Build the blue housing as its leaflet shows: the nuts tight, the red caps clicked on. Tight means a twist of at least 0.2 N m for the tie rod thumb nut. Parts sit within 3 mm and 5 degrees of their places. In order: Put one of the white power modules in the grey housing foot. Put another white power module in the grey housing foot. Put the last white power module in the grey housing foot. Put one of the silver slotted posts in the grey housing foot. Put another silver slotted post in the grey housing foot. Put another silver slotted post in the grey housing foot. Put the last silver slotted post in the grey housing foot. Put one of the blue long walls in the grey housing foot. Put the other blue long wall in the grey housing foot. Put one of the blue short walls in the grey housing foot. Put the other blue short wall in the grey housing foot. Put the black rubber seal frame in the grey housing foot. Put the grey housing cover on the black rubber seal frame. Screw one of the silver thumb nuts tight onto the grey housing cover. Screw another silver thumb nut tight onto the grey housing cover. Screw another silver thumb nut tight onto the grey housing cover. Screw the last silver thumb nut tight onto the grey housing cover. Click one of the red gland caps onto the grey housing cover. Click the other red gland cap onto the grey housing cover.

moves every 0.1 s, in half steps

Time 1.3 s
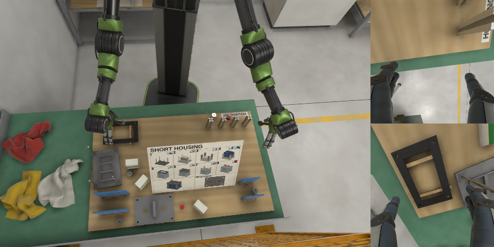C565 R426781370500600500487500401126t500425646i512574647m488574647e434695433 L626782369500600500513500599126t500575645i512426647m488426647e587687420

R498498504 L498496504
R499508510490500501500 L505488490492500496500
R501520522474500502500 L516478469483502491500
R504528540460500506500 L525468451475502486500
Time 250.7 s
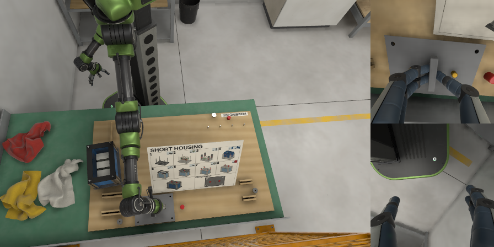C565 R365880514500600500424500436126t500425646i512574647m488574647e401768544 L482796276500600500599500510008t500513644i512488646m488489646e454734360

L483398514500516500500
L467382527500528500500
L452382539501540502500
L443384544501546502500
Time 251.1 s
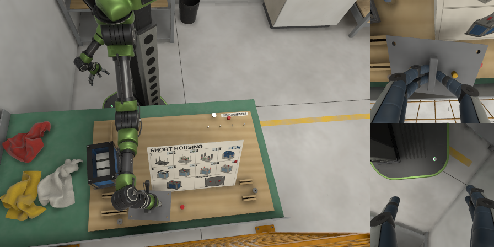C565 R365880514500600500424500436126t500425646i512574647m488574647e402768544 L476777280500600500600500493008t500513644i512488646m488489646e452740364

L437392546501552502500
L434396549501554502500
L428406554501556504500
L424414559501558504500
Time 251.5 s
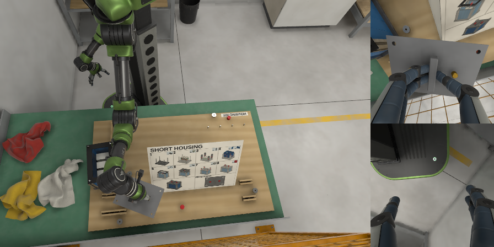C565 R365880514500600500424500436126t500425646i512574647m488574647e401768544 L465761288498600501593502462008t500513644i512488646m488488646e448746369

L416432568501560502500
L410446573500562500500
L404464578500562500500
L402474580501562502500
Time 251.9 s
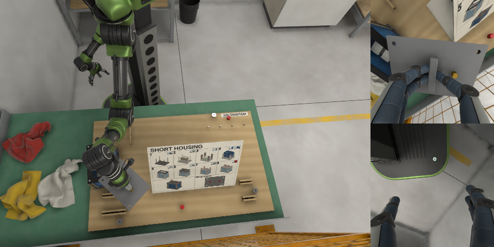C565 R365880514500600500424500436126t500425646i512574647m488574647e401768544 L449753300499600501573502432008t500513644i512488646m488488646e442752376

L401484581501560502500
L401488581501560502500
L401492581501560502500
L405494580504558502500t500474486i500523488
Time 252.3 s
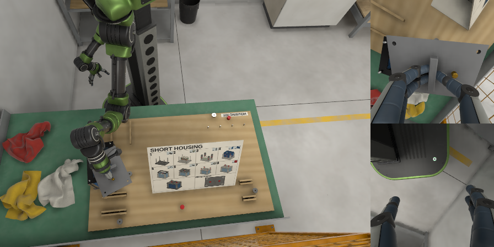C565 R365880514500600500424500436126t500425646i512574647m488574647e401768545 L433751314499600502545502410008t500513644i512488646m488488646e436758384

L416500574504550502500
L427506565505542503500
L448520547505530503500
L468528531504518502500
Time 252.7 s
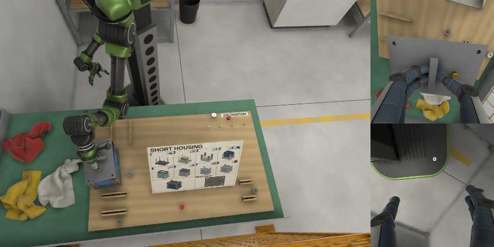C565 R364880514500600500424500436126t500425646i512574647m488574647e401768545 L421753323499600504524504403008t500513644i512488646m488488646e432762391

L487528516
L494520508
L498510504
L500504503
